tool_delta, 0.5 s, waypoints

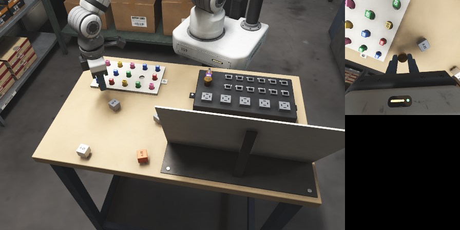R -246 607 659, -1 100 0, 37 0 -93, 26. Base. Camera 679, -1 76 65, 100 2 0

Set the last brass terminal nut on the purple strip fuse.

R676538473499501429474 B500500500
